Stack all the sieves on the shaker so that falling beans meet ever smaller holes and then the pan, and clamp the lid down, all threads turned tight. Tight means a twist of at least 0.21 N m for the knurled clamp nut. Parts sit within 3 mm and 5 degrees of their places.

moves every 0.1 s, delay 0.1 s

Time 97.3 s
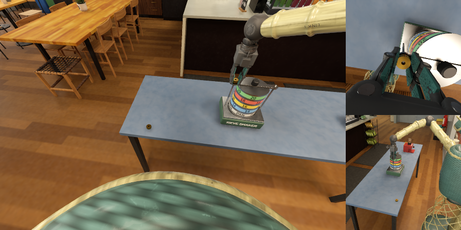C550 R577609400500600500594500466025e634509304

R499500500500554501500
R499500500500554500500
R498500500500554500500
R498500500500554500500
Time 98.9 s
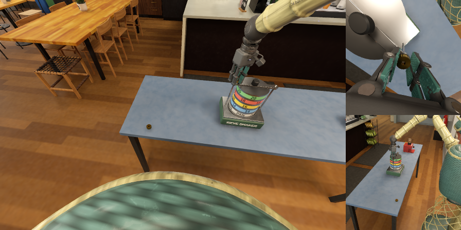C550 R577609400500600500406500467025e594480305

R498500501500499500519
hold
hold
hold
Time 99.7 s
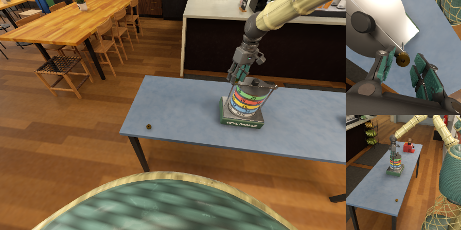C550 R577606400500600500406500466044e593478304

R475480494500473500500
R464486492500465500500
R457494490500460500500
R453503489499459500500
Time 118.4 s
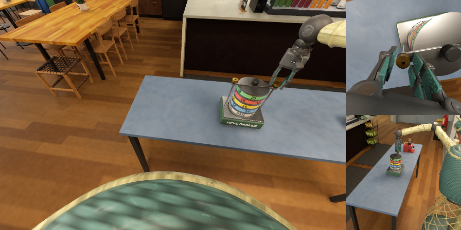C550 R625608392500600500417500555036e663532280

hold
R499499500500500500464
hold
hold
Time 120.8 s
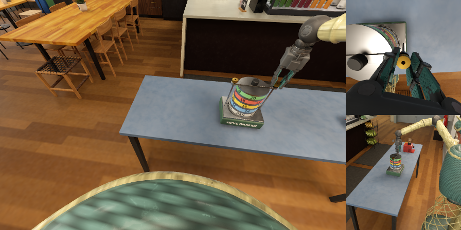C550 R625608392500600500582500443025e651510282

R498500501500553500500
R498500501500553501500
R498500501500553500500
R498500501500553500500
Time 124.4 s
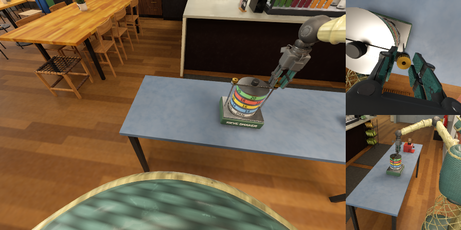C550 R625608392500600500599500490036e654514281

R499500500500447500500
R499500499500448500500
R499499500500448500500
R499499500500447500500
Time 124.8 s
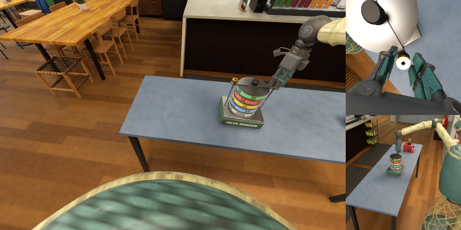C550 R625608392500600500576500565036e658521280

R499500500500447500500
R500500500500448500500
R500500500500448500500
R499499500501449500500
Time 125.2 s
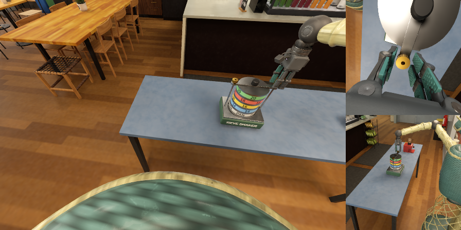C550 R625608392500600500507500600036e661526280

R499500499500450500500
R499500499500450500500
R499500500500450500500
R500500500500456499500
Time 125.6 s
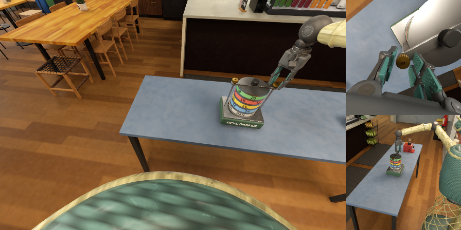C550 R625608392500600500436500577036e663531280

R500499500501475500500
R499499500500492500500
hold
R498500501500500500464
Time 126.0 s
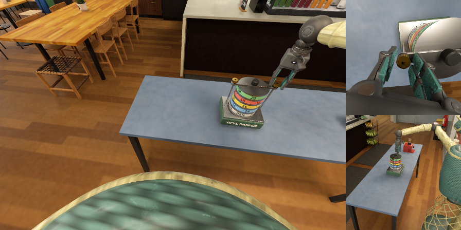C550 R625608392500600500415500552036e664533280

R499500500
hold
hold
R499499500500507500500
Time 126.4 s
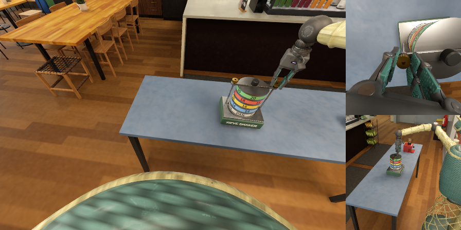C550 R625608392500600500415500552026e664533280

R499499500500526500500
R499499500500542500500
R499499500500549500500
R499499500500551500500
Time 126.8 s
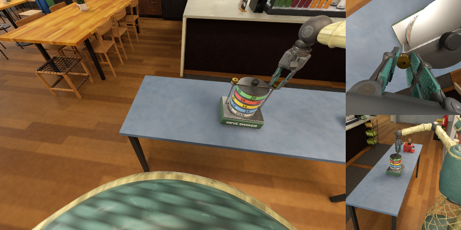C550 R625608392500600500446500584026e663531280

R499499500500551500500
R499499501500550500500
R499499501500551500500
R499499501500553500500
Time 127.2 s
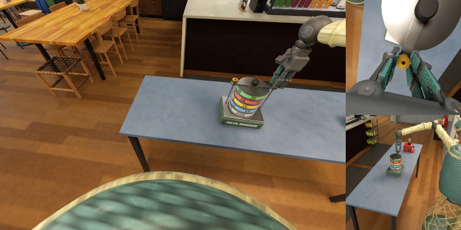C550 R625608392500600500520500598026e661527280

R499499500500553500500
R499499500500553500500
R499499500500553501500
R498499501500553501500
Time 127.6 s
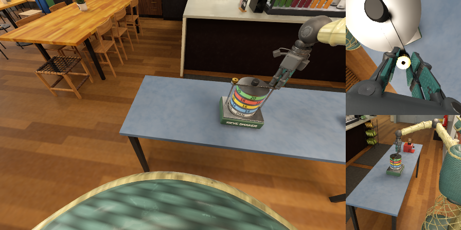C550 R625608392500600500584499554026e658521280

R498499501500553501500
R498499501500553501500e488482503
R498499501500553501500
R498499501500553501500
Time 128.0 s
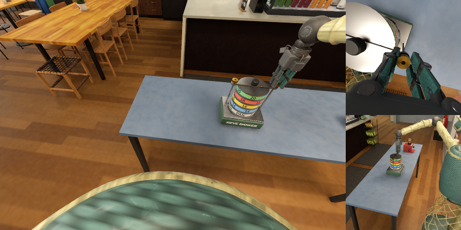C550 R625608392500600500597500476026e654514281

R498499501500553501500
R498499501500553500500
R498499501500553500500
R498500501500553500500
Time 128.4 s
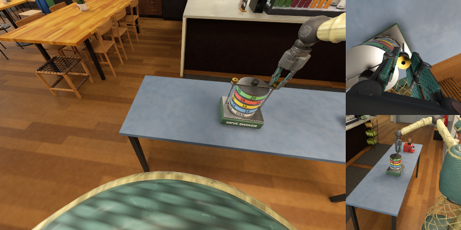C550 R625608392500600500551500414026e648506283

R498500501500553500500
R498500501500553500500
R498500501500553500500e474478508
R498500501500553500500
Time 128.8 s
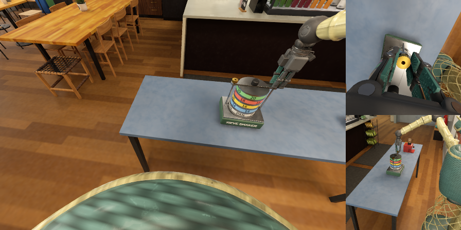C550 R625608392500600500473500404026e640498285

R498500501500553500500
R498500501500553500500
R498500501499550500500
R498500501499547500500e466482513
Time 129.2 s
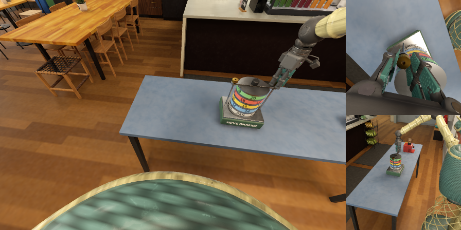C550 R625608392500600500412500453026e628489289

R498500501500534500500e469485512
R498500501500515500500
hold
hold
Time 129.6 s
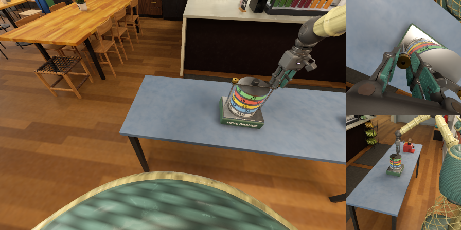C550 R625608392500600500400500491026e617483293

R498499501500500500510
hold
hold
hold
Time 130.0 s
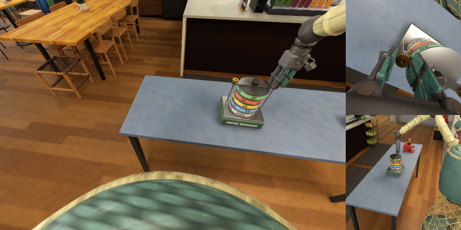C550 R625608392500600500400500491036e617483293

R500501499500494500500
R499501500500475500500
R499500500500456500500
R501499500500448500500
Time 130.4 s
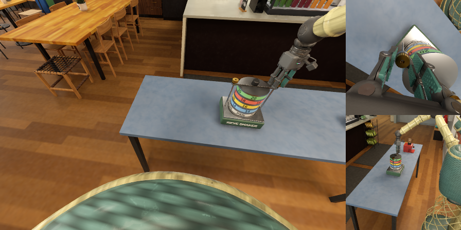C550 R625608392500600500406500466036e620485292

R501500499500448500500
R499500500500448500500
R498500500500447500500
R499499500500447500500
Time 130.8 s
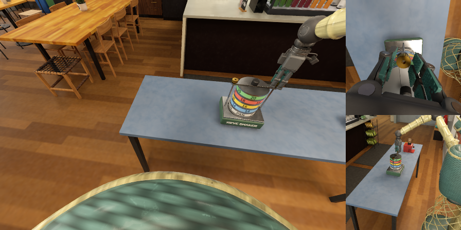C550 R625608392500600500459500409036e634493287

R500500500500447500500e522520493
R500500500500447500500
R499500500500448500500
R499500499500447500500
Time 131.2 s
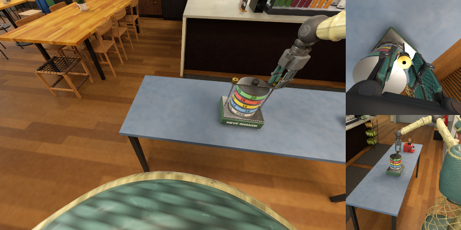C550 R625608392500600500538500407036e644502284

R500499499500447501500
R500500500500448501500
R499500501500447500500
R499500500500447500500
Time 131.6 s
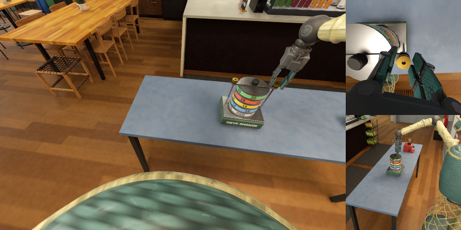C550 R625608392500600500589500454036e652511282

R499499500501447500500
R500500499501447500500
R500500500500447500500
R499500500500447500500
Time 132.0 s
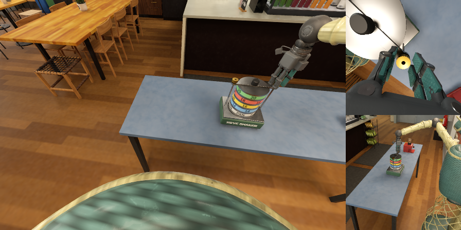C550 R625608392500600500591500541036e657518281

R499499500500448500500
R499500499500448500500
R499500500500447500500
R499500500500448500500
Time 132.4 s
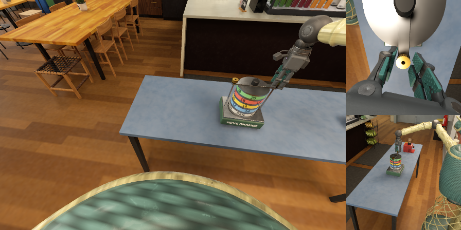C550 R625608392500600500534500594036e660524280

R499499501501449500500
R499500500500450500500
R499500499500450500500
R499499500500450500500
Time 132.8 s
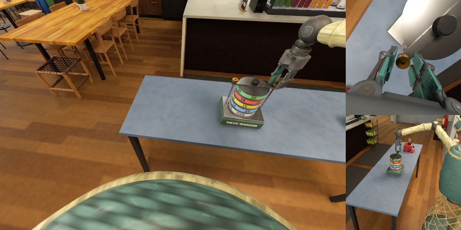C550 R625608392500600500458500591036e662529280

R500500500500451499500
R500499500501467500500
R499500500500487500500
hold
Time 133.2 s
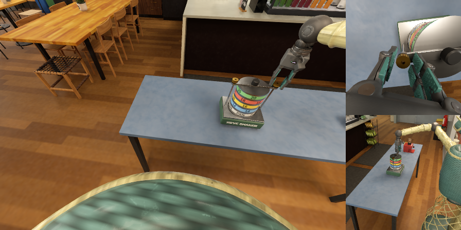C550 R625608392500600500415500553036e664533280

R499500500500500500464
hold
hold
hold
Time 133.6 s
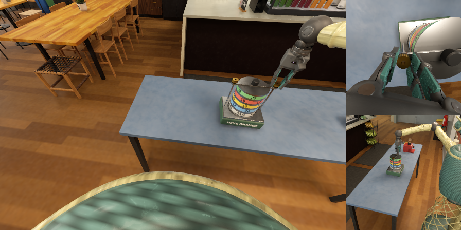C550 R625608392500600500415500552027e664533280

R498499500500502500500
R498499500500518500500
R499499500500537500500
R499499500500548500500
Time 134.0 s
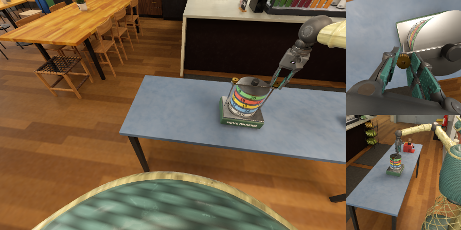C550 R625608392500600500426500568027e663532280

R498499500500550500500
R498499500500550500500
R498499500500550500500
R498499500500551500500
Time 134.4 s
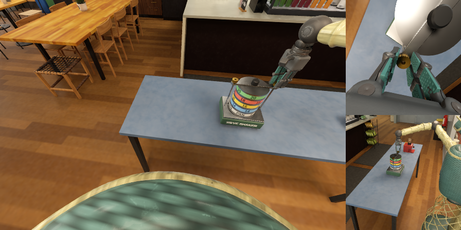C550 R625608392500600500493500600027e662528280

R498499500500552500500
R498499500500553500500
R498499501500553501500
R498499501500553501500
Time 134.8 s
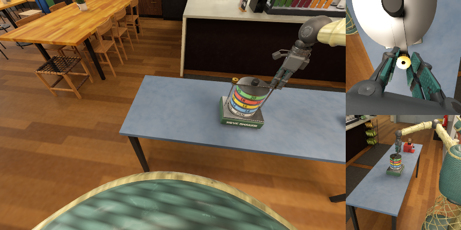C550 R625608392500600500566500575027e659523280

R498499501500553501500
R498499501500553501500e490482502
R498499501500553501500
R498499501500553501500
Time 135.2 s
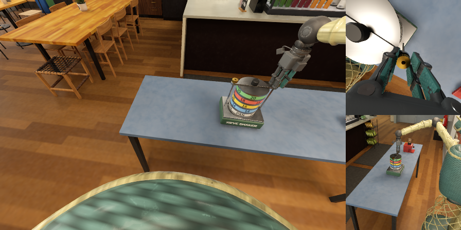C550 R625608392500600500599500514027e655517281

R498499501500553501500
R498499501500552501500
R498499501500553501500
R498499501500553501500
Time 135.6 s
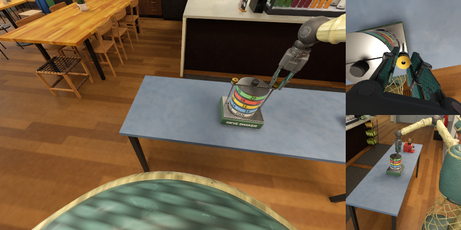C550 R625609392500600500579500439027e650509282

R498499501500553500500
R498499501500553500500
R498499501500553500500
R498499501500553500500
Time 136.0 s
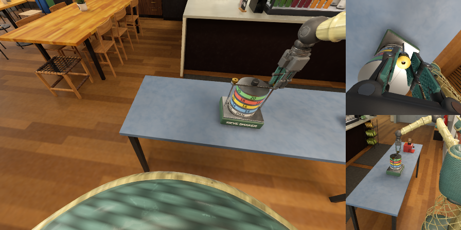C550 R625609392500600500501500400027e643501284

R498499501500553500500e473477508
R498500501500553500500
R498500501500553500500
R498500501500552500500
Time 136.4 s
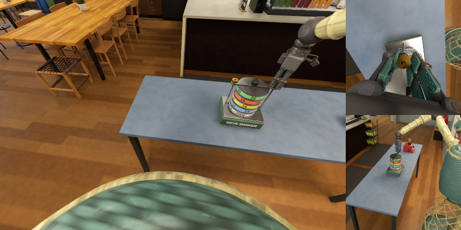C550 R625609392500600500428500430027e632492288

R498500501500548500500
R498500501500541500500e466483512
R498499501500523500500
hold
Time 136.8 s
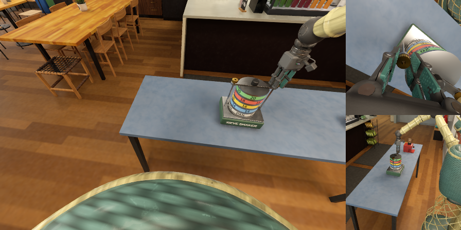C550 R625609392500600500401500489027e619484293

hold
R498499501500500500510
R498499501500499500509
R498499501500499500500
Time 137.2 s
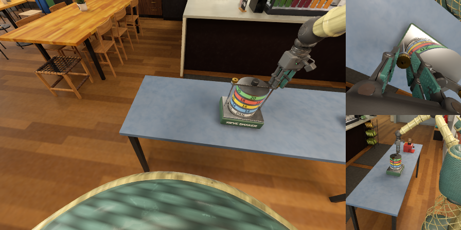C550 R625608392500600500400500492033e617483293

hold
R501500499500499500500
R500500499500484500500
R499500500500462500500
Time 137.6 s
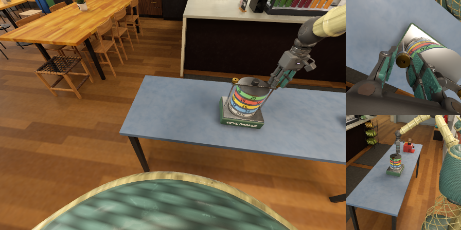C550 R625608392500600500401500487036e617483293

R500500500500450500500
R501500500500448500500
R499500500500447500500
R498500500500447500500
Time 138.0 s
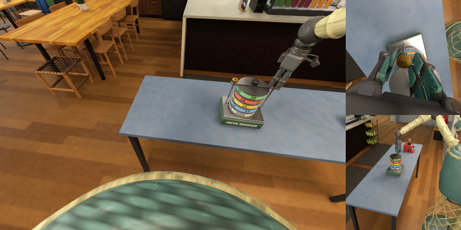C550 R625609392500600500435500424036e629490289

R499499500500448500500e524519492
R500500499500448500500
R500500500501447500500
R499500500501447500500
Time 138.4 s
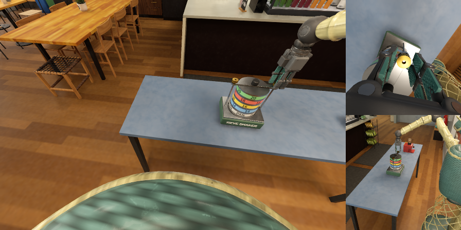C550 R625608392500600500510500401036e641499285

R499500499500448500500
R499500500500447500500
R500500500500447500500
R500500500500447500500
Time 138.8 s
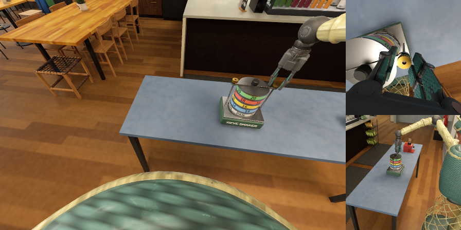C550 R625609392500600500579500438036e649508282

R499500500500447500500
R499499500500447500500
R499500499500447500500
R499500500500447500500
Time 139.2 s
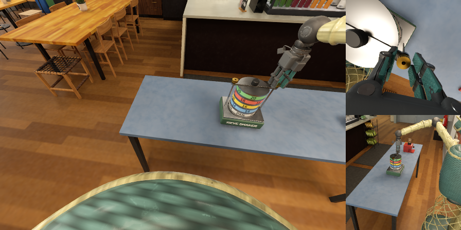C550 R625608392500600500600500504036e655516281

R500500500500448500500
R500499500500447500500
R499500499500447500500
R499500500501448500500
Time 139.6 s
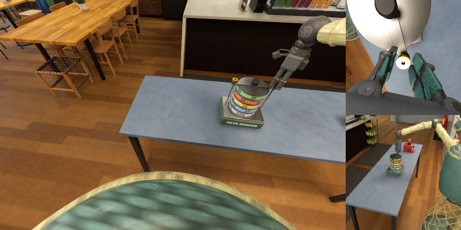C550 R625608392500600500558500581036e659523280

R499500500500448500500
R499500500500448500500
R499499500500449500500
R499499500500450500500
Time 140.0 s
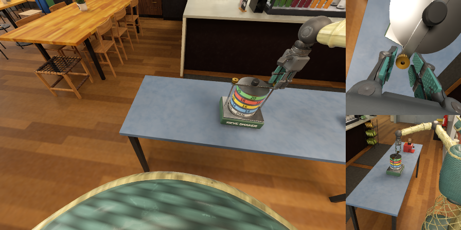C550 R625609392500600500484500599036e662528280

R500499500500450500500
R500500500500450500500
R499500500500459500500
R499500500500479500500
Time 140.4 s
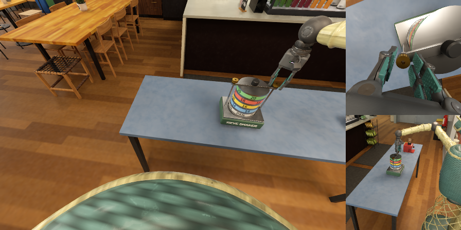C550 R625608392500600500421500561036e663532280

hold
hold
R499499500501500500464
hold
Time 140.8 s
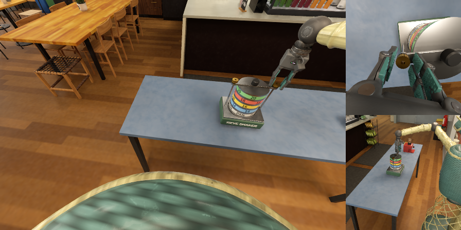C550 R625609392500600500415500552036e664533280

hold
hold
R499499500500510500500
R499499500500530500500
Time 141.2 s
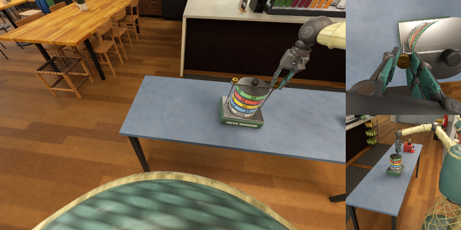C550 R625609392500600500416500554025e664533280

R499500500499545500500
R499500500499549500500
R498500500500550500500
R498500500500552500500
